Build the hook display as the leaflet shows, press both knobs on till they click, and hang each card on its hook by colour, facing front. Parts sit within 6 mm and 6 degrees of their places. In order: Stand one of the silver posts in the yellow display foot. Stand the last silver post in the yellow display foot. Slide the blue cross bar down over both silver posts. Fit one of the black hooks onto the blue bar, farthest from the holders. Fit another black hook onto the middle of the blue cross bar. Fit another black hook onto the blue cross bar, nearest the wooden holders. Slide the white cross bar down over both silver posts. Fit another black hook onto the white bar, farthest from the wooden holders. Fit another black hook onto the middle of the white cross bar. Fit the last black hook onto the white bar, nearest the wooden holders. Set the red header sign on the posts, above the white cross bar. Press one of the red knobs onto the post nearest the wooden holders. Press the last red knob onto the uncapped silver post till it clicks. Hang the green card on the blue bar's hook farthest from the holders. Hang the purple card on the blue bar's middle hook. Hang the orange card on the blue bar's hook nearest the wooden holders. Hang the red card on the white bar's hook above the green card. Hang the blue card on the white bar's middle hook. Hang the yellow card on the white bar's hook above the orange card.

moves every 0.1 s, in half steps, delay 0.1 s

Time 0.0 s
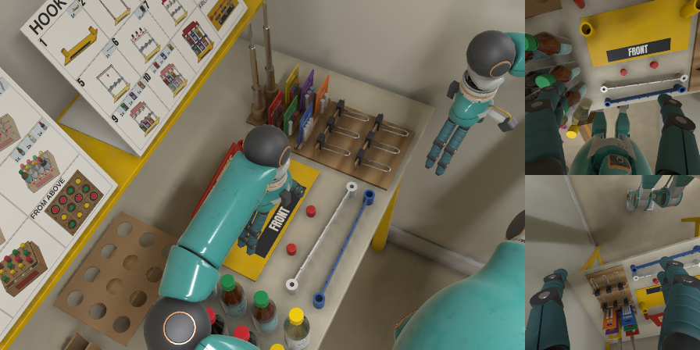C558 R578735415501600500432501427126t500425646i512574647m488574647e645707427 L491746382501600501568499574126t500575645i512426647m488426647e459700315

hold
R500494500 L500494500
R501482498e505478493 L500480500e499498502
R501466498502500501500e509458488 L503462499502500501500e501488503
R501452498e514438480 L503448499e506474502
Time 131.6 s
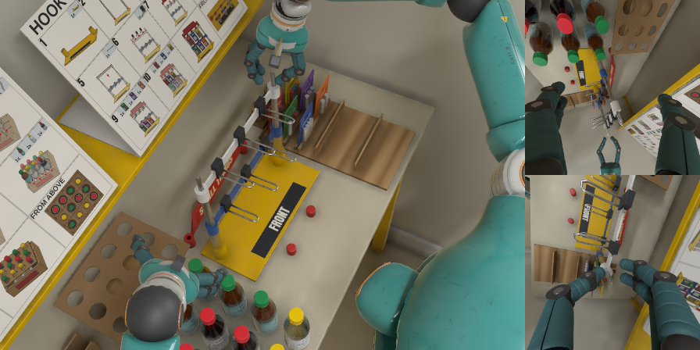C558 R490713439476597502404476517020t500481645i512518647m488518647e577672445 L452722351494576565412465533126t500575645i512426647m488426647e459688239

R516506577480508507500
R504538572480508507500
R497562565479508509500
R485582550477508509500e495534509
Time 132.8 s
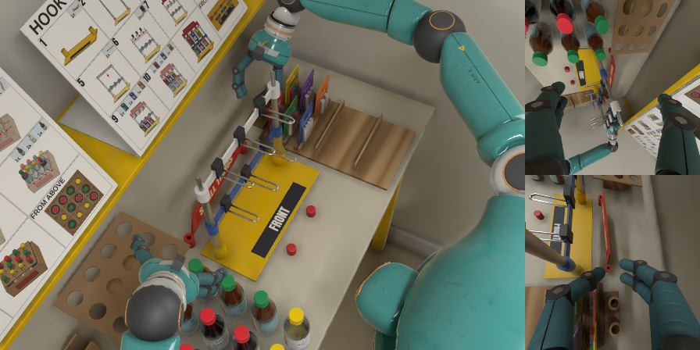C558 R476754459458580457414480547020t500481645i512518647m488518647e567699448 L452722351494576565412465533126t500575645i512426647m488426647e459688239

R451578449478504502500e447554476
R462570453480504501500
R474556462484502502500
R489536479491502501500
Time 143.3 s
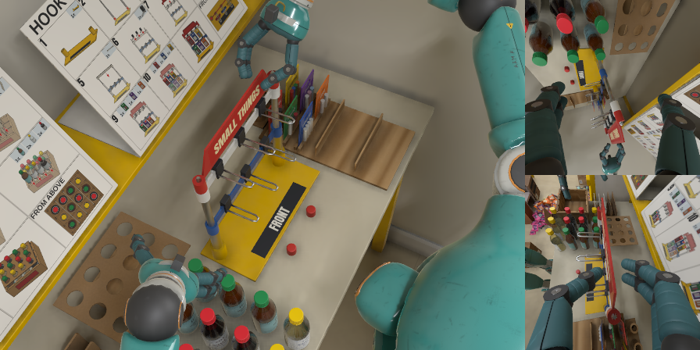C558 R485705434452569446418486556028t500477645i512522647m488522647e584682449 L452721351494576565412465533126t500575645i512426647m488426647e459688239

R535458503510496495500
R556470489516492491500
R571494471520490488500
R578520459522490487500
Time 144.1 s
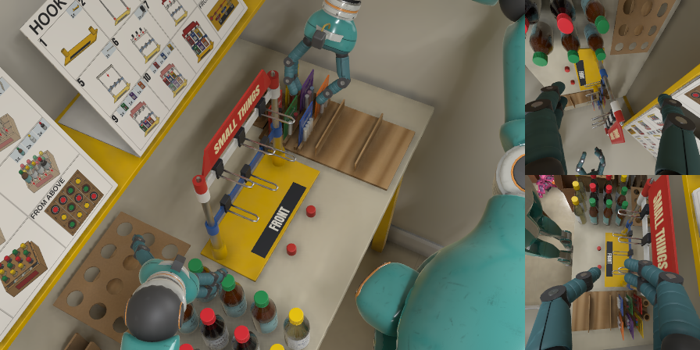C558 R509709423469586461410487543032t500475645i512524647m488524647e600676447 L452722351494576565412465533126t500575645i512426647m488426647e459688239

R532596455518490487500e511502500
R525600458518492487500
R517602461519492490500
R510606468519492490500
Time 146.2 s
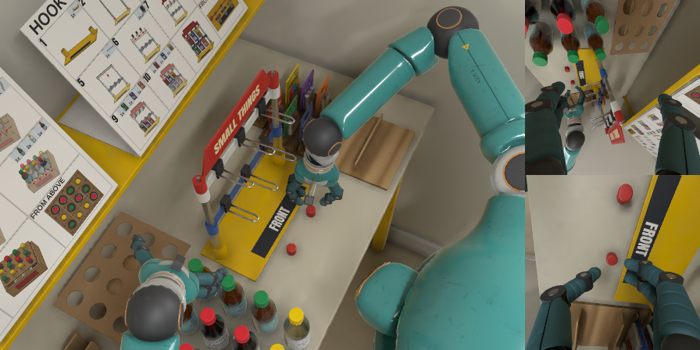C558 R510783412493600502402493521033t500475645i512524647m488524647e573699449 L452722351494576565412465533126t500575645i512426647m488426647e459688239

R497552497
R498540499
R499522502
R500508500
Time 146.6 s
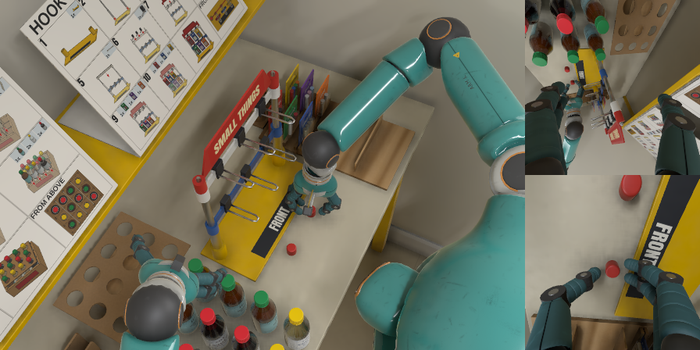C558 R510793411494600501402494521033t500475645i512524647m488524647e571704449 L452722351494576565412465533126t500575645i512426647m488426647e459688239

hold
hold
Rt500504500i500496500m500496500
Rt500505500i500495500m500495500
Ri500495500m500495500
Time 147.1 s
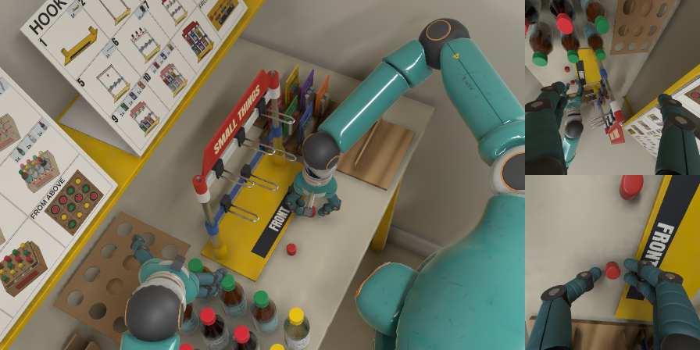C558 R510793411494600502402493521029t500477645i512523647m488523647e571705448 L452722351494576565412465533126t500575645i512426647m488426647e459688239

Rt500505500i500495500m500495500
Rt500505500i500495500m500495500
Rt500505500i500495500m500495500
Rt500505500i500495500m500495500
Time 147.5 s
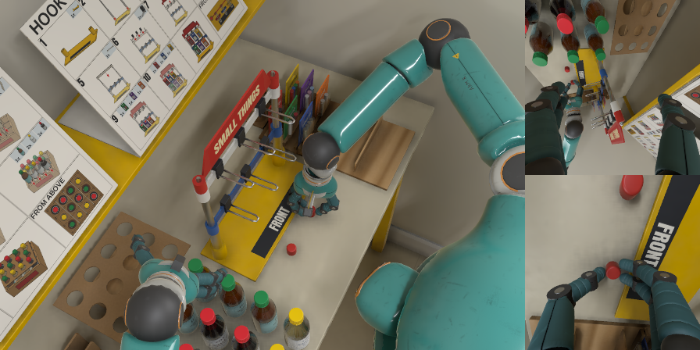C558 R510793411494600502402493521017t500483645i512517647m488517647e571705449 L452722351494576565412465533126t500575645i512426647m488426647e459688239

Rt500505500i500495500m500495500
Rt500499500i500494500m500500499
Rt500505498i500496498m500496498
Rt500515493i500490495m500488495
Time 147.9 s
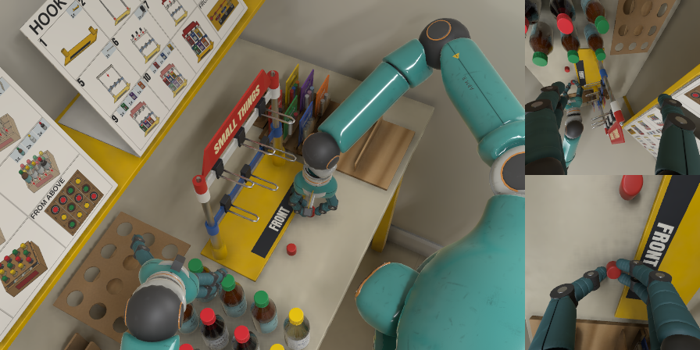C558 R510793411494600502402493521013t500484646i512513647m488515647e571705448 L452722351494576565412465533126t500575645i512426647m488426647e459688239

R500500500t500520491i500488494m500486495
R500498500
R500490500t500517492i500488495
R500480500500498500500
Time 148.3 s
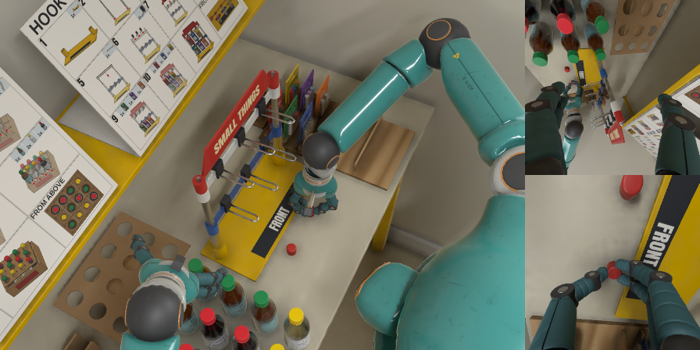C558 R510793411494600501402494521009t500487645i512512646m488514646e571705449 L452722351494576565412465533126t500575645i512426647m488426647e459688239

R503458499503494497500m500487495
R509436499508492495500
R520418503512488492500e506446500
R533408508512486490500e515438499
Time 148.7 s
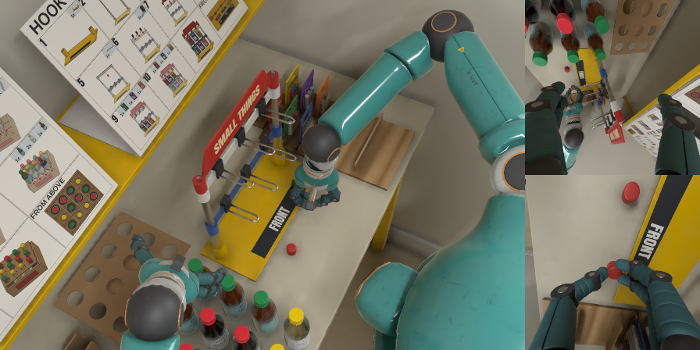C558 R511782411496600505401495516009t500487645i512512646m488513646e571700449 L452722351494576565412465533126t500575645i512426647m488426647e459688239

R538404523511488489500t500519491i500485494m500485494
R538406536505494491500t500521490i500484493m500483493
R529406547t500523488i500482492m500482492
R524410554497504497500i500482491
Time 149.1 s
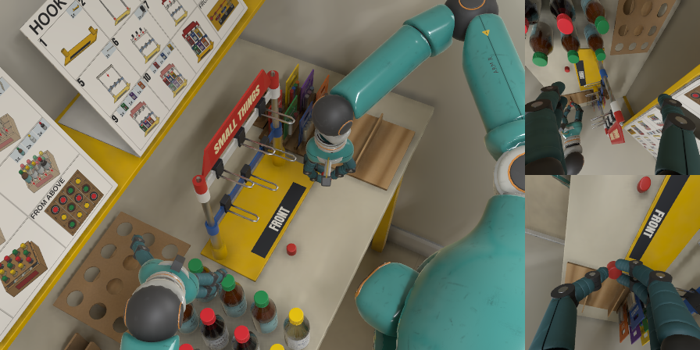C558 R518764416501599511400500509008t500487645i512512646m488513646e578687449 L452722351494576565412465533126t500575645i512426647m488426647e459688239

R518410560494508498500
R511412562494510500500
R504412563493514502500
R495412562493516502500
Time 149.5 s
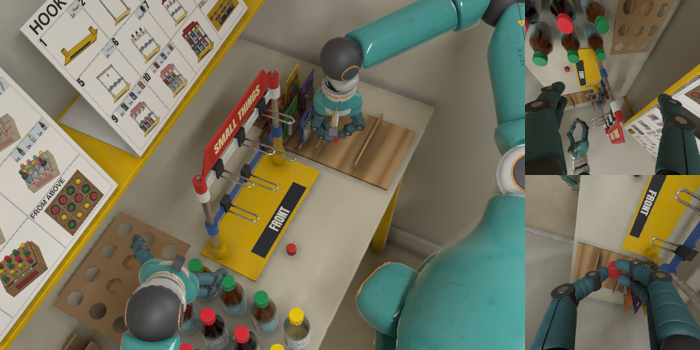C558 R522742430502600507401501515008t500487645i512512646m488513646e591680448 L452722351494576565412465533126t500575645i512426647m488426647e459688239

R483410560492516503500
R470412555492518503500e485478494
R454418547494520504500
R437424536499520504500
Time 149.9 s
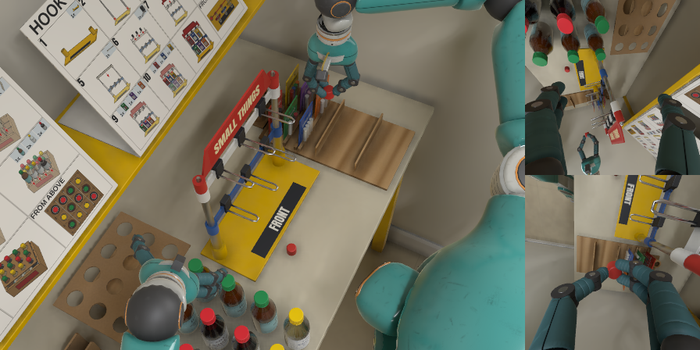C558 R518723442500600501404500528008t500487645i512512646m488513646e593675447 L452722351494576565412465533126t500575645i512426647m488426647e459688239

R422432524500520504500
R414442512502520505500
R418456503504518506500
R428472498505516504500
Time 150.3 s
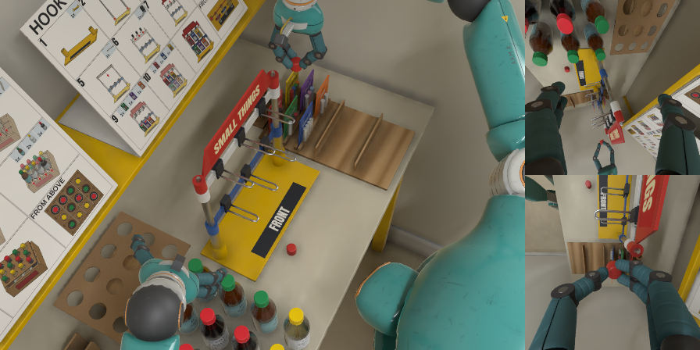C558 R501709447497600501409497542008t500487645i512512646m488513646e577672445 L452722351494576565412465533126t500575645i512426647m488426647e459688239

R451494499503510503500
R475512499
R491514501502502501500
R498506499
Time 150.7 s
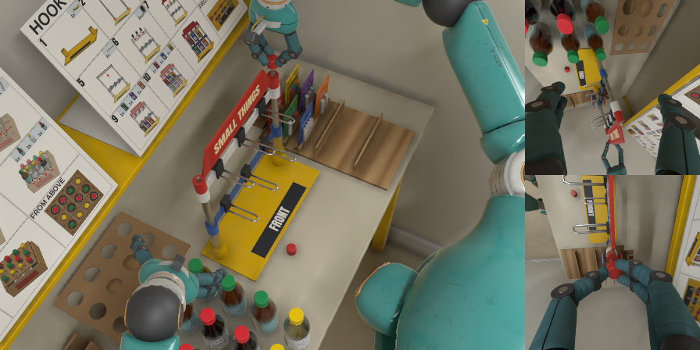C558 R492709447495600503412495548008t500487645i512512646m488513646e566671442 L452722351494576565412465533126t500575645i512426647m488426647e459688239

hold
hold
hold
hold
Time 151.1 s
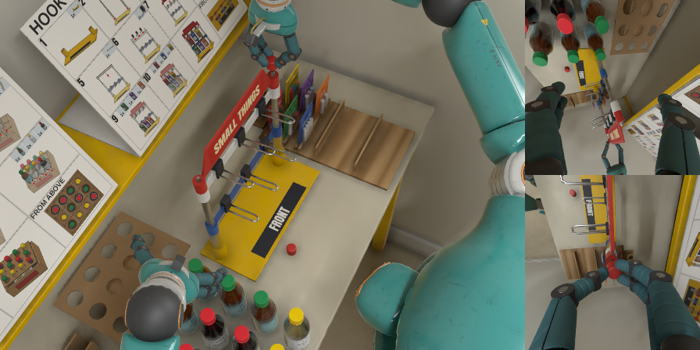C558 R492709446495600503412494548008t500487645i512511646m488513646e566671442 L452722351494576565412465533126t500575645i512426647m488426647e459688239

R501506498
R500514496497500501500
R499516497
R500516500
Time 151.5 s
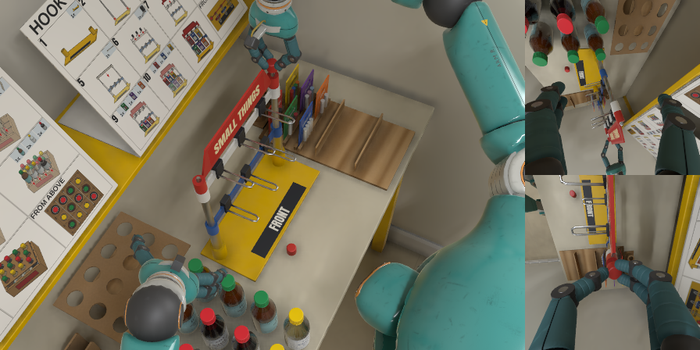C558 R492711446495600503412494548008t500487645i512511646m488514646e567672442 L452722351494576565412465533126t500575645i512426647m488426647e459688239

R500514500e504498501
R500514500
hold
Ri500483492m500480491
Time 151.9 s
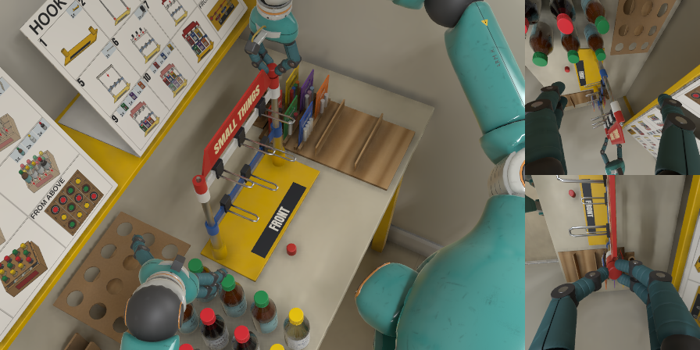C558 R492714446495600502412494548008t500487645i512511646m488514646e567672443 L452722351494576565412465533126t500575645i512426647m488426647e459688239

hold
hold
R500504500
R500508500
R500510500
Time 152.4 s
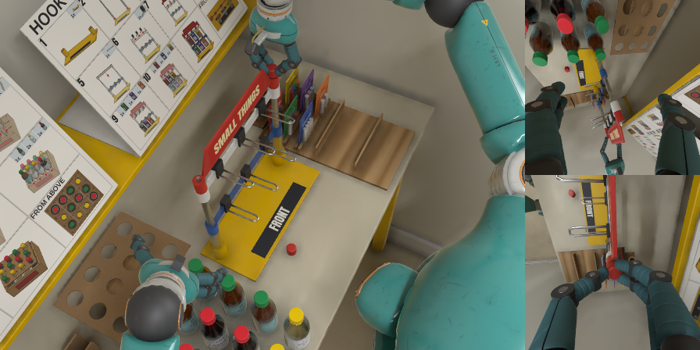C558 R492714446495600502412494548008t500487645i512511646m488514646e567673443 L452722351494576565412465533126t500575645i512426647m488426647e459688239

R500512500
R500516500
R501518503
R501518503
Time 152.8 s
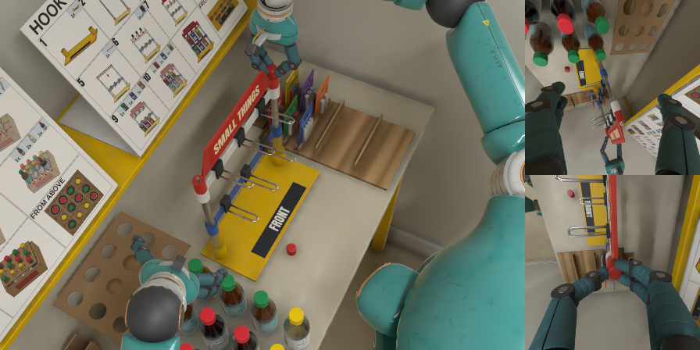C558 R492714446494600503412493548008t500487645i512511646m488514646e568673443 L452722351494576565412465533126t500575645i512426647m488426647e459688239

hold
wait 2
R501508503
R501500503
R500492500
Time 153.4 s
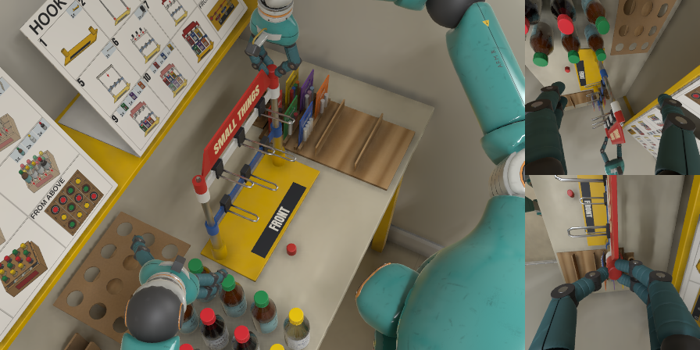C558 R492714446494600503413493548008t500487645i512511646m488514646e568673443 L452722351494576565412465533126t500575645i512426647m488426647e459688239

R500486500
hold
R501492498
hold
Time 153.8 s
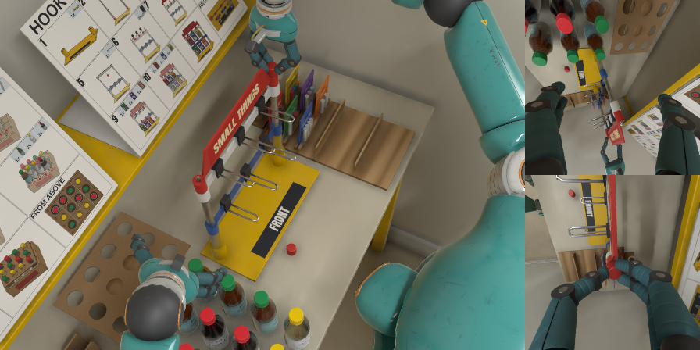C558 R492713446495600502412494548008t500487645i512511646m488514646e567673443 L452721351494576565412465533126t500575645i512426647m488426647e459688239

hold
hold
R500504500
R500508500
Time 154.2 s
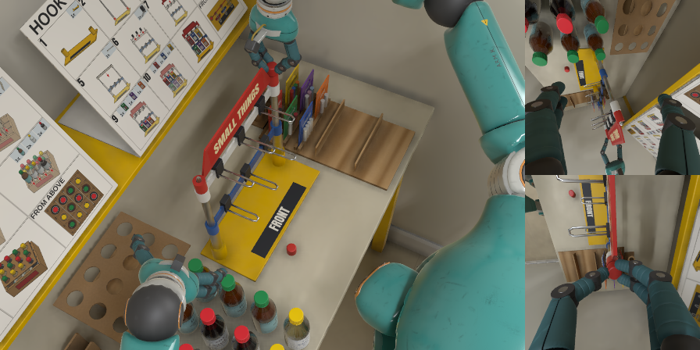C558 R492713446495600502412494548008t500487645i512511646m488514646e567672443 L452721351494576565412465533126t500575645i512426647m488426647e459688239

R500508500
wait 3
Rt500512495i500492497m500490496
Rt500501500i500499500m500499500
Rt500499500i500501500m500501500
Rt500498500i500503500m500502500
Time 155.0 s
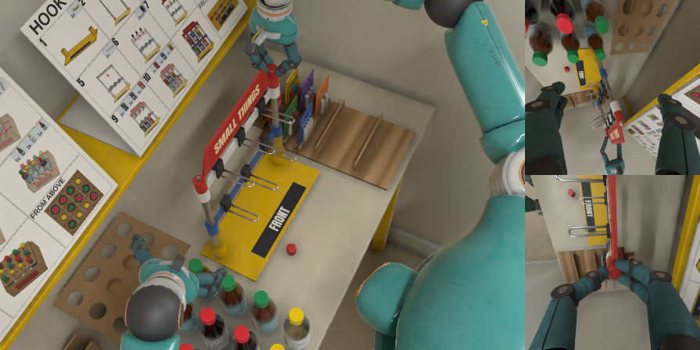C558 R492714446495600502412494548009t500487645i512512646m488514646e567673443 L452722351494576565412465533126t500575645i512426647m488426647e459688239

Rt500497499i500504499m500503499
Rt500493500i500509500m500508500
Rt500492500
Rm500505500
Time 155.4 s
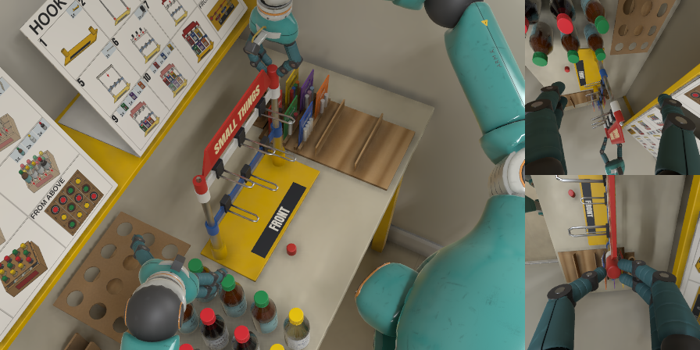C558 R492714446495600502412494548019t500482645i512517646m488518646e567673443 L452722351494576565412465533126t500575645i512426647m488426647e459688239

hold
hold
hold
hold
R503472499t500499500i500502500m500501500
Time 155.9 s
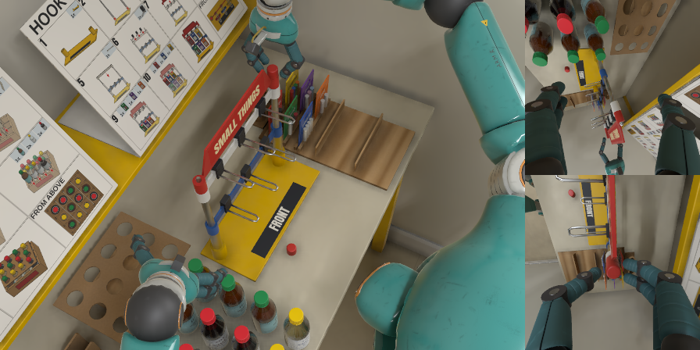C558 R492714446495600502412494548030t500476645i512522646m488523646e567673443 L452722351494576565412465533126t500575645i512426647m488426647e459688239

R506444496499498502500
R516430485500496504500t500499500
R530436473502496507500
R541454456502496507500e544478502
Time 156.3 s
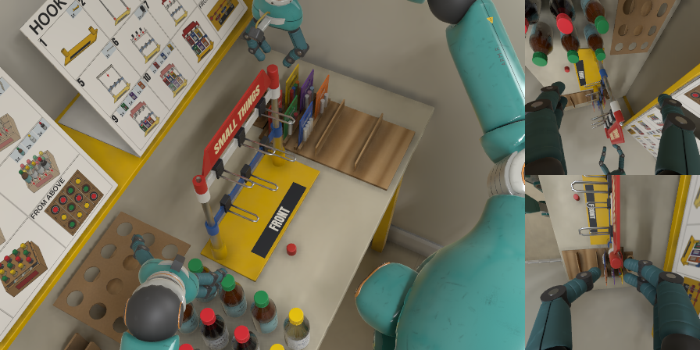C558 R494703444492600502412492546032t500475645i512524646m488524646e568670442 L452722351494576565412465533126t500575645i512426647m488426647e459688239

R549478439500494506500e554484505
R551510428499492504500
R549542422499492502500
R540562423500492500500
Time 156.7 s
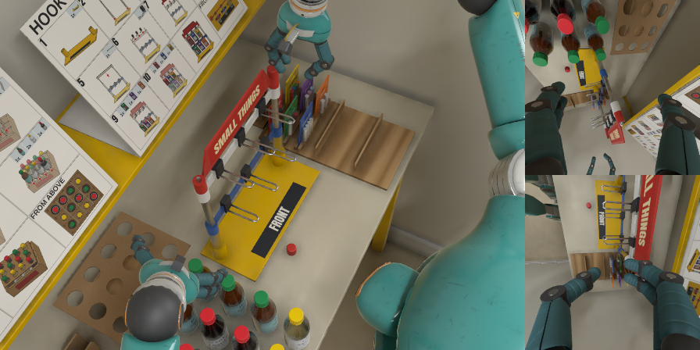C558 R504701430488599502410488542032t500475645i512524646m488524646e579667443 L452722351494576565412465533126t500575645i512426647m488426647e459688239

R530578426498492499500
R521590433499492497500
R515594439499492497500
R509598443499492497500e485520505
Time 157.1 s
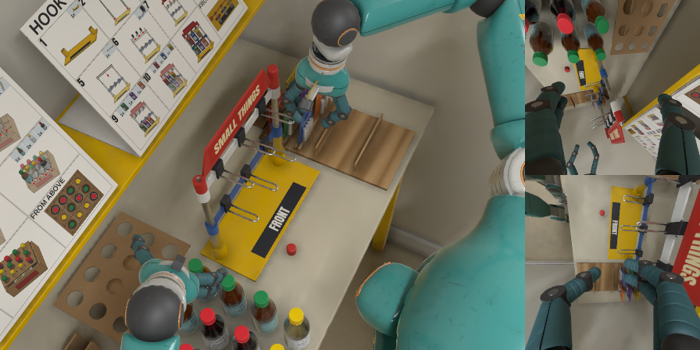C558 R510718415488599502408488536032t500475645i512524646m488524646e584671445 L452722351494576565412465533126t500575645i512426647m488426647e459688239

R504600446499492497500
R500600449499492497500
R500604451500492496500
R494602455501492498500
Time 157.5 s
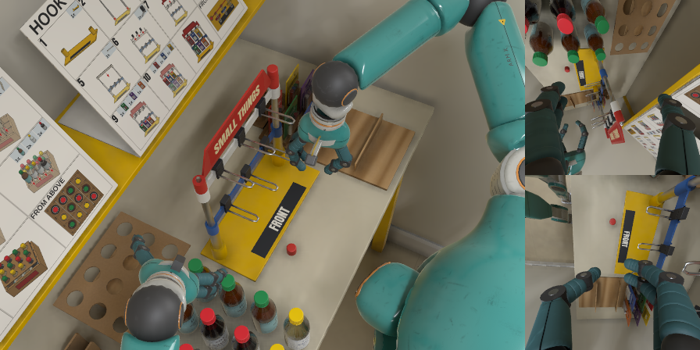C558 R511739403490600501405490531032t500475645i512524646m488524646e578676447 L452722351494576565412465533126t500575645i512426647m488426647e459688239

R489604455501492498500
R484602458499492497500e437548491
R477602459499494497500e433550485
R467598464501494498500
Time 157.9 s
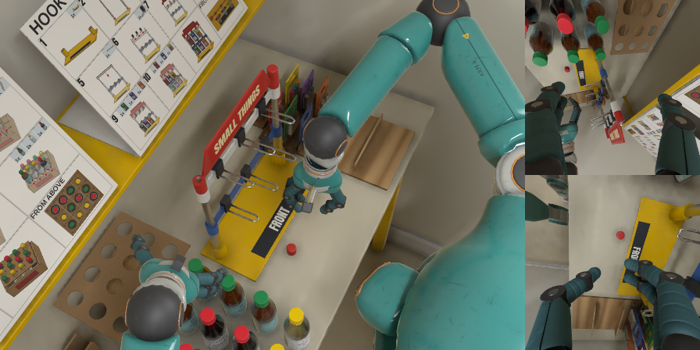C558 R509759395492600501404492526032t500475645i512524646m488524646e566686446 L452722351494576565412465533126t500575645i512426647m488426647e459688239

R460592470501494498500
R460574481500496500500
R469552490500496500500
R482528495
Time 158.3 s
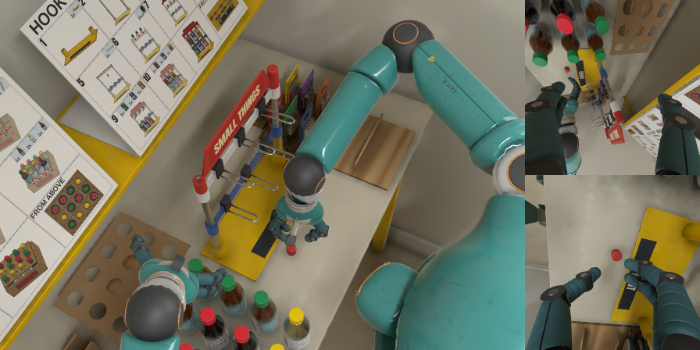C558 R501779388494600501403494522032t500475645i512524646m488524646e552698442 L452722351494576565412465533126t500575645i512426647m488426647e459688239

hold
hold
hold
hold
R497526501
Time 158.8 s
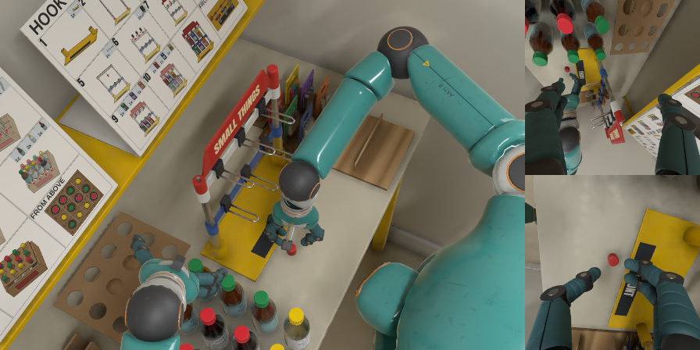C558 R499782388494600501402494521032t500475645i512524646m488524646e550701440 L452722351494576565412465533126t500575645i512426647m488426647e459688239

R496550500502502501500
R496554500
R496542500
R497524501
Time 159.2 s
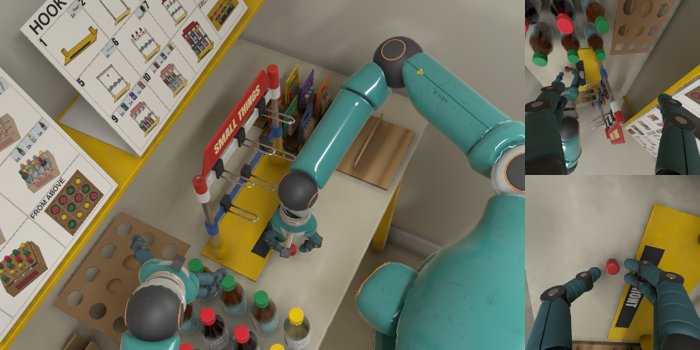C558 R498791388494600502403494522032t500475645i512524646m488524646e549706439 L452722351494576565412465533126t500575645i512426647m488426647e459688239

R500508500
hold
hold
Rt500504500i500496500m500497500
Rt500505500i500495500m500496500
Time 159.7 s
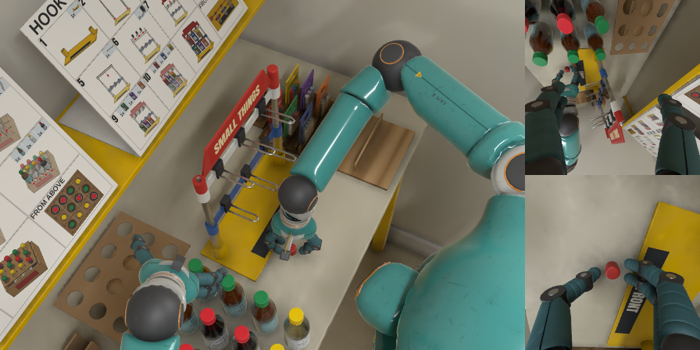C558 R498793388494600502403494522032t500475645i512524646m488524646e549708439 L452722351494576565412465533126t500575645i512426647m488426647e459688239

hold
Rt500505500i500495500m500496500
Rt500505500i500495500m500496500
Rt500505500i500495500m500496500
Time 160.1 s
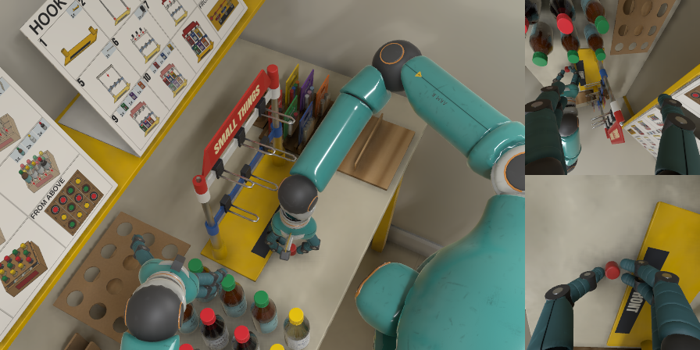C558 R498793388494600502403493522021t500481645i512518646m488519646e549708439 L452722351494576565412465533126t500575645i512426647m488426647e459688239

Rt500505500i500495500m500496500
Rt500505500i500495500m500496500
Rt500499500i500495500m500496500
Rt500505498i500496498m500497499
Rt500515493i500490495m500491496
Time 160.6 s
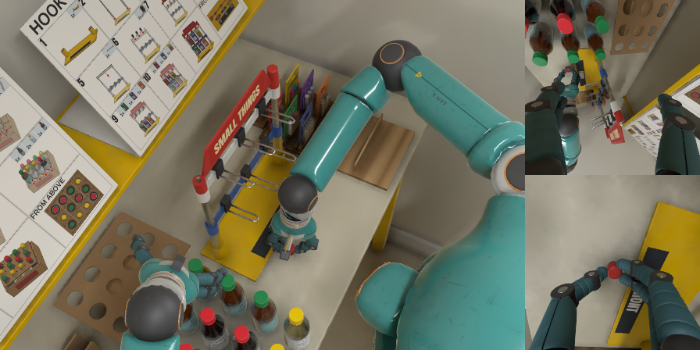C558 R498793388494600502403493522013t500485646i512514647m488516647e549708439 L452722351494576565412465533126t500575645i512426647m488426647e459688239

Rt500524488i500485492m500485493
Rt500524487i500483492m500483492
R500492500m500482493
R500482500m500482492
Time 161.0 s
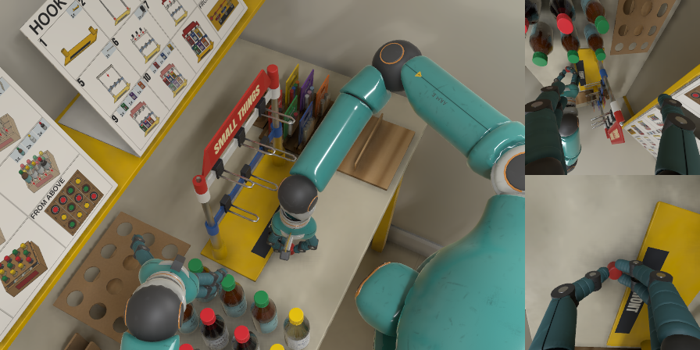C558 R498793388494600502403493522008t500488644i512512646m488515646e549708439 L452722351494576565412465533126t500575645i512426647m488426647e459688239

R503462499e503470503
R508442495500498500500
R513422488
R517410479500498500500
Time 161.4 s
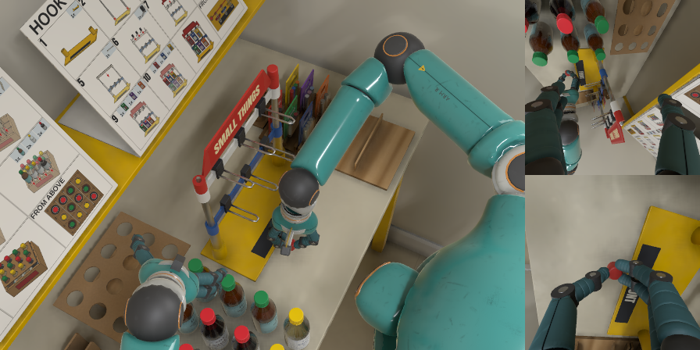C558 R499785388493600502402493521008t500488644i512512646m488515646e550702440 L452721351494576565412465533126t500575645i512426647m488426647e460688239

R506402472
R495400468500498500500
R481402465e477444481
R470404465499498497500e471444474
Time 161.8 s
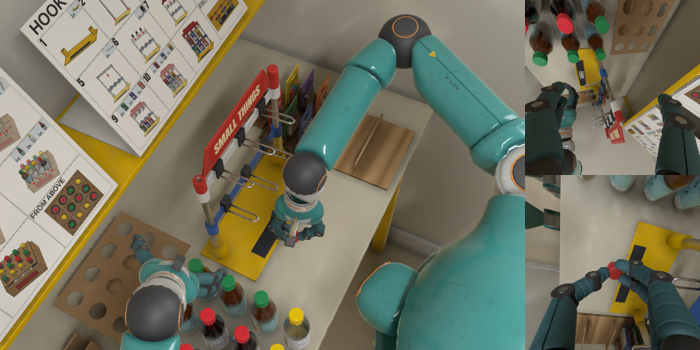C558 R500765382493600502402492520008t500488644i512512646m488515646e549692439 L452722351494576565412465533126t500575645i512426647m488426647e459688239

R463408467499498497500
R458406469500498500500
R454408474500498500500
R450410479500498500500
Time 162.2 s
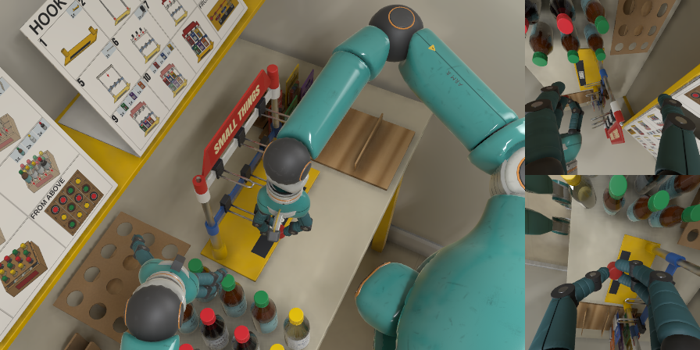C558 R493744375493600502402493519008t500488644i512512646m488515646e543681433 L452722351494576565412465533126t500575645i512426647m488426647e459688239

R446412486500498500500
R441412492500496500500
R438418506
R435424520500498500500e480468462
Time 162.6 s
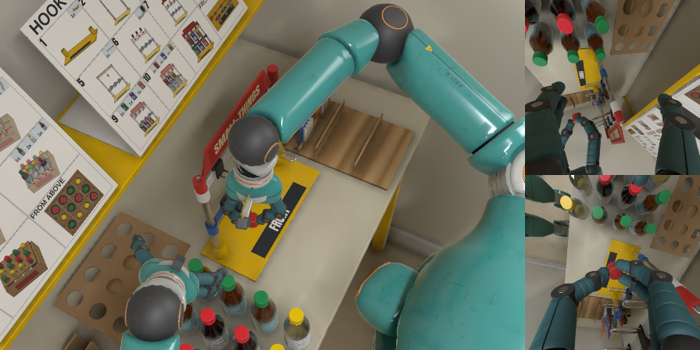C558 R481725372494600501402494517008t500488644i512512646m488515646e537673425 L452722351494576565412465533126t500575645i512426647m488426647e459688239

R433430536e481472465
R434440550500498500500e482480468
R441460554
R453474550t500521489m500481491
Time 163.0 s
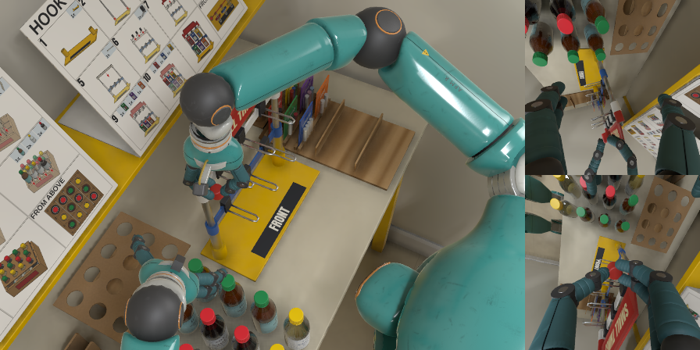C558 R467710379495600501401495516008t500488644i512512646m488515646e532668417 L452722351494576565412465533126t500575645i512426647m488426647e459688239

R469498537
R484512520
R495514507
R499506502
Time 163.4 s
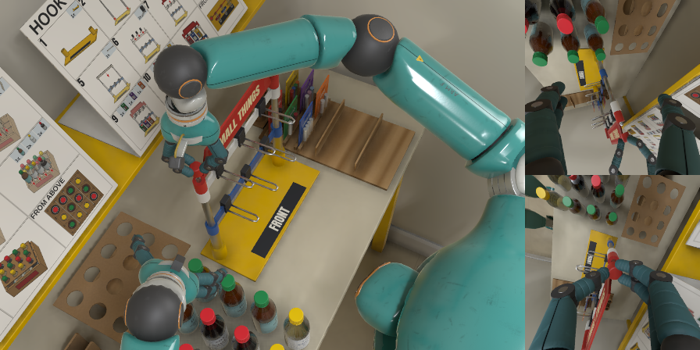C558 R460708387495600501401495515008t500488644i512512646m488515646e530668414 L452722351494576565412465533126t500575645i512426647m488426647e459688239

hold
hold
hold
R501508498504500501500
R500516496506500502500
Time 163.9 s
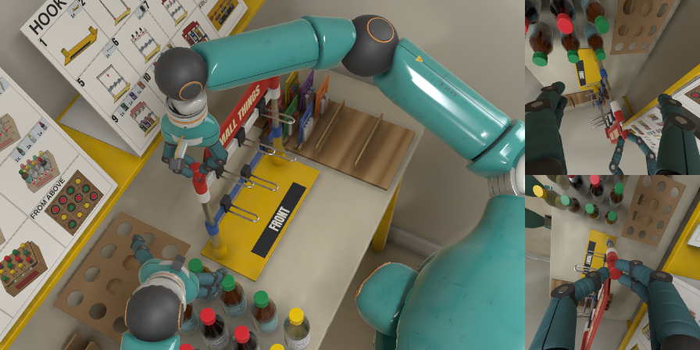C558 R460709387494600501401494515008t500488644i512512646m488515646e530669414 L452722351494576565412465533126t500575645i512426647m488426647e459688239

R499518497
R498518499
R500516500
R502514501
